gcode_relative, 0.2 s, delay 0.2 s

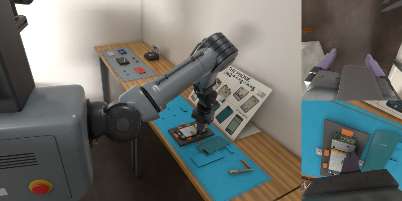R 340 -642 856, 0 0 -100, -73 -69 0, 2. L 463 -22 776, 0 0 -100, 0 -100 0, 94. Base. Camera -428 -226 1572, 82 -17 -55, -19 -98 3

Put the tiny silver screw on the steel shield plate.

T1 G91 G1 X0.0 Y0.0 Z-2.3 A0.0 B0.0 C0.0 S0.0
T2 G91 G1 X0.1 Y0.0 Z-2.3
